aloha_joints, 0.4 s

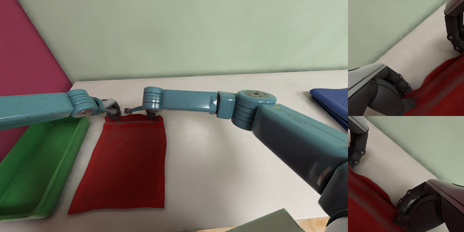R joints 78 16 -83 82 32 -77 85, 613 -41 816, 3 8 -100, 98 -20 2, 4, tips 20 37 124, 28 54 124, 4 57 125. L joints 103 24 -120 78 61 -34 67, 647 115 815, 0 -9 -100, -98 21 -2, 3, tips 17 -41 122, 23 -59 125, 5 -59 124. Torso joints 241. Base. Head -16 48. Camera 171 -22 1293, 64 -18 -74, -28 -96 0
[1.794, 0.427, -2.102, 1.369, 1.067, -0.589, 1.176, 0.03, 0.017, -0.041, 0.122, 0.023, -0.059, 0.125, 0.005, -0.059, 0.124, 1.369, 0.271, -1.455, 1.436, 0.555, -1.336, 1.477, 0.04, 0.020, 0.037, 0.124, 0.028, 0.054, 0.124, 0.004, 0.057, 0.125, 0.241, 0.000, 0.000, 0.000, -0.280, 0.839]

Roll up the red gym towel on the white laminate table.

[1.720, 0.502, -2.020, 1.473, 0.650, -0.615, 1.443, 0.00, 0.019, -0.067, 0.109, 0.020, -0.040, 0.116, 0.004, -0.049, 0.120, 1.352, 0.282, -1.503, 1.507, 0.366, -1.354, 1.580, 0.00, 0.019, 0.067, 0.109, 0.019, 0.039, 0.116, 0.004, 0.047, 0.119, 0.241, 0.000, 0.000, 0.000, -0.281, 0.839]
